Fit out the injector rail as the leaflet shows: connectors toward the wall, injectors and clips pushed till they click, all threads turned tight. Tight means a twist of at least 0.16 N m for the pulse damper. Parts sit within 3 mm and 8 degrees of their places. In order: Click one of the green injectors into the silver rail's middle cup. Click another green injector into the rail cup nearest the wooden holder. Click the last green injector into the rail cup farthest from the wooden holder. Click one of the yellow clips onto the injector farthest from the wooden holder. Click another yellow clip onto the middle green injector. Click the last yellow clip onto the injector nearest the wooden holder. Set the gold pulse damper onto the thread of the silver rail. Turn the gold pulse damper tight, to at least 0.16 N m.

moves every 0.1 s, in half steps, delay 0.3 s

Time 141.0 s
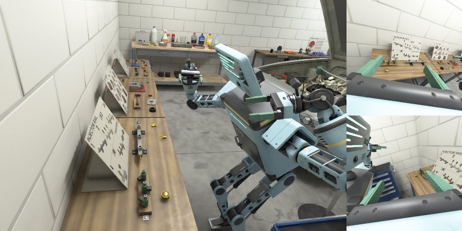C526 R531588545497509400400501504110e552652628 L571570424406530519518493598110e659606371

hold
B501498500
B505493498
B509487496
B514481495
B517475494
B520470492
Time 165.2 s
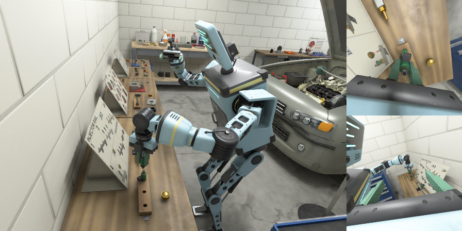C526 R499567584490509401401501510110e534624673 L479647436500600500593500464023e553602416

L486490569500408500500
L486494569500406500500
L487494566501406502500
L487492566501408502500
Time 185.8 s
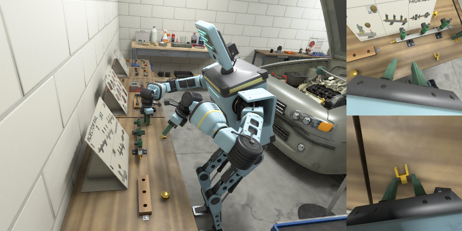C526 R467676571500600500547500412037e506628637 L501630475453587517533500594038e571603406

hold
hold
hold
hold
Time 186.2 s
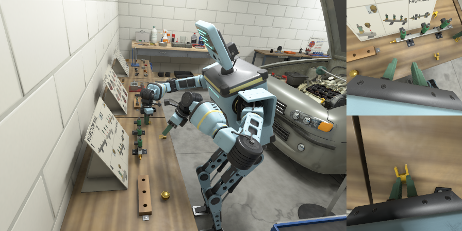C526 R467676571500600500547500412013e506628637 L501630474453587517533500594038e571603406

R502488499500514500500
R503470497500534500500
R502460490500558500500
R506462482500580500500
R510468476500590500500e488488483
R510472472500594500500e487480484
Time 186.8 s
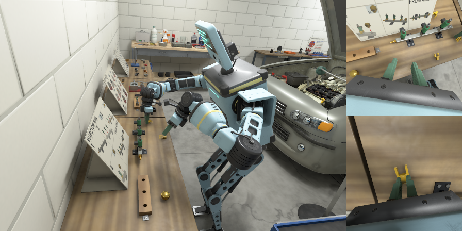C526 R467672571500600500531500405013e506627637 L501630474453587517533500594038e571603406

R513476469500596500500e485474480
R514478466500596500500e485472480
R515482463500594500500e484476478
R515486463500594500500e487486475
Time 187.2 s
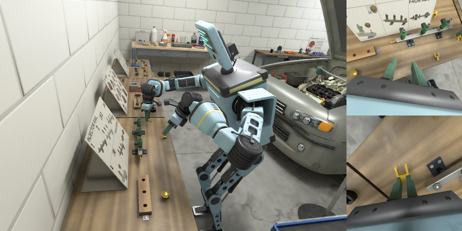C526 R469665565500600500465500406013e504624634 L501630474453587517533500594038e571603406

R515486463500596500500e487482475
R515484463500596500500e488486472
R517488462500596500500e488484472
R514488461500594500500e490484472
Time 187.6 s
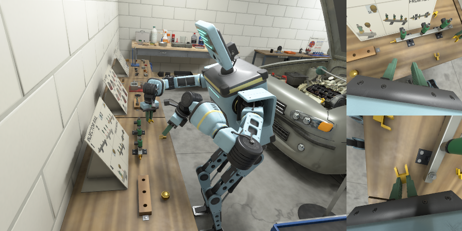C526 R472662558500600500413500451013e501620629 L501630474453587517533500594038e571603406

R512488462500594500500e493492468
R513490460500596500500e492490466
R510492461500596500500e490484467
R505492461501594502500e491490465
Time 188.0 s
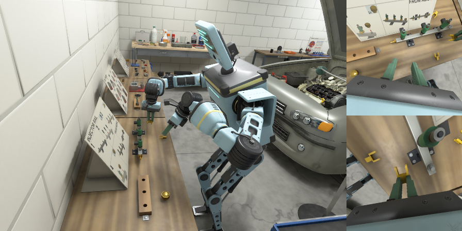C526 R476659549500600500402500520013e499616623 L501630475453587517533500594038e571603406

R501496461501592502500e496500460
R492500462500590500500
R482506473500574500500
R476514484500554500500
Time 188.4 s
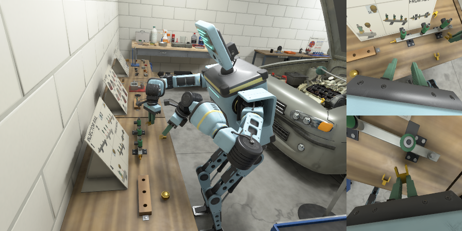C526 R478657541500600500438500578013e497614615 L501630474453587517533500594038e571603406

R484508494498528501500
R495502498500510500500
hold
hold
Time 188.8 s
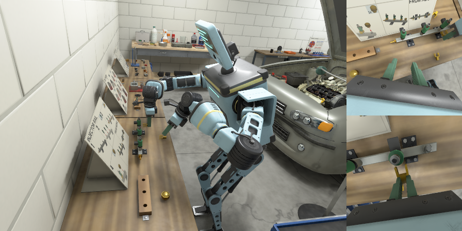C526 R474659536500600500482500598013e497615608 L501630474453587517533500594038e571603406

R490500498499498503500
R481500497
R483500496
R488500497
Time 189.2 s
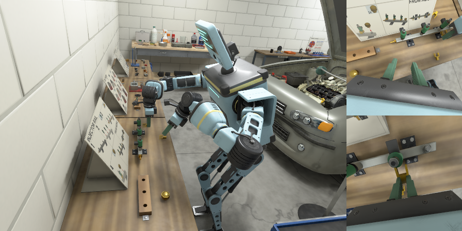C526 R474659535500600500484500599013e497615608 L501630474453587517533500594038e571603406

R490500498
R493500499
R493500499
R491500499
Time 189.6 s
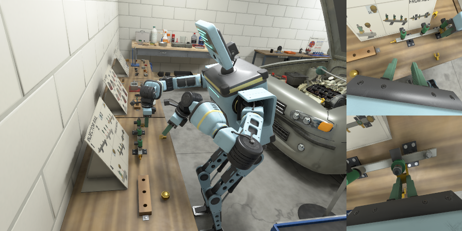C526 R470659535499600500484500599013e497615606 L501630474453587517533500594038e571603406

hold
hold
R500500500
R510498502
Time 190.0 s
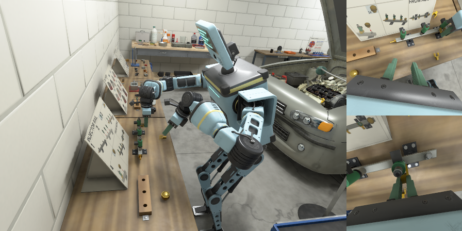C526 R470659535500600500484500599013e497614606 L502630475453587517533500594038e571603406

R507498501
R500500500
R493500499
R493500499
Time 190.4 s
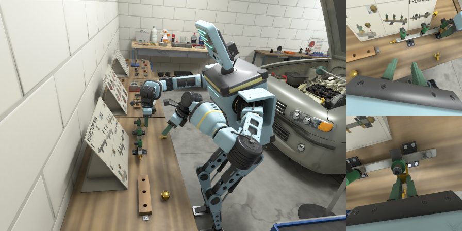C526 R471658535499600500483500599013e497615607 L501630474453587517533500594038e571603406

R493500499
R491500499
hold
hold
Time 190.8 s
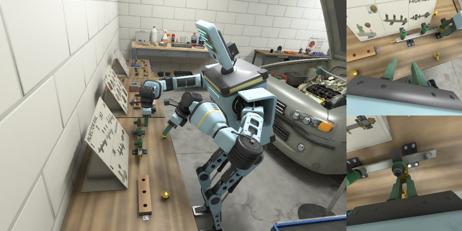C526 R470658535500600500484500599013e497614606 L501630474453587517533500594038e571603406

hold
R500504500
R509506501
R507506501
R498502501
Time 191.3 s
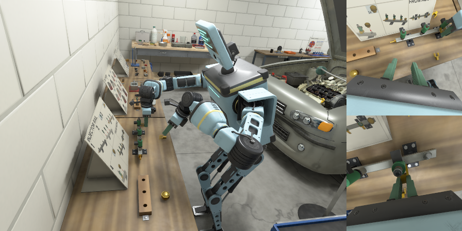C526 R470658535500600500484500599013e497614606 L502630475453587517533500594038e571603406

R494500501
R493500499
R493500499
R493500499
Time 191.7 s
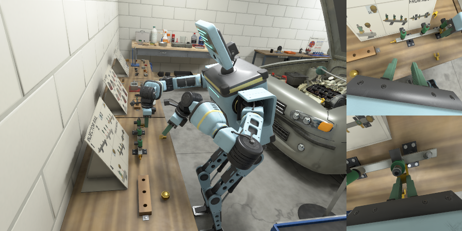C526 R470659535499600500484500599013e497615607 L501630474453587517533500594038e571603406

R493500499
hold
hold
hold
